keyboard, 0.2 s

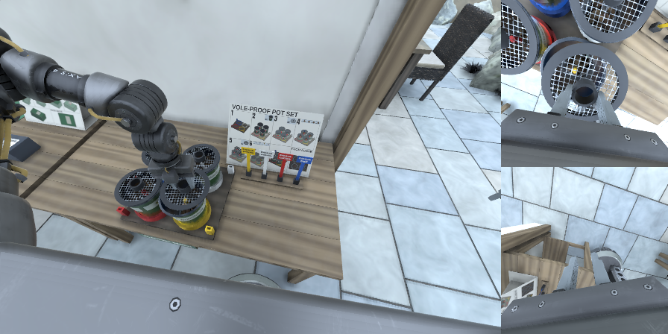R 625 410 199, 0 100 0, 29 0 -96, 26. L -214 500 306, 1 100 0, 100 -1 4, 43. Base. Camera 752, 0 80 60, 100 0 0

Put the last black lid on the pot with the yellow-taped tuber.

L> a21 f16 w2 x15
